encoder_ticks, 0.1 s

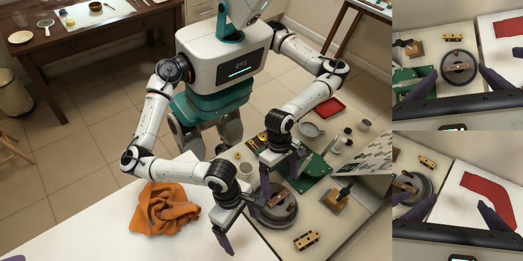R joints 60 46 -37 97 -115 99 15, 567 -287 178, 36 14 -92, 32 -95 -2, 118. L joints 95 -1 -90 81 -108 89 86, 513 -77 158, 38 2 -93, 5 -100 0, 118. Torso joints 304. Base. Camera 665 -513 923, -51 33 -79, 53 85 1
2726,2576,1632,3149,739,3171,2217,118,3124,2032,1025,2972,825,3061,3022,118,304,0,0,2048

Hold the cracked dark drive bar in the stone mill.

2726,2576,1632,3149,739,3171,2217,118,3122,2032,1024,2974,824,3060,3023,118,304,0,0,2048
